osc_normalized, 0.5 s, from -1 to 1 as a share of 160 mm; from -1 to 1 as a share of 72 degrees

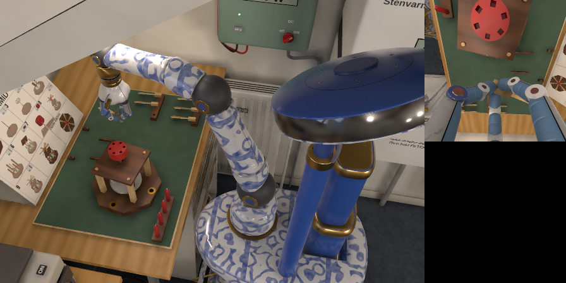R 504 -148 1063, 0 -3 -100, 89 -46 1, 6, tips 0 -8 145, 12 6 146, -11 6 146. Base. Camera 52 721 2062, 12 -63 -77, -98 -19 0

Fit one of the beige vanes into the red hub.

[0.014, 0.418, -0.009, -0.001, -0.022, -0.149, 1.00, 0.000, 0.000, 0.000, 0.000, 0.000, 0.000, 0.000, 0.000, 0.000, 0.000, 0.000, 0.000]
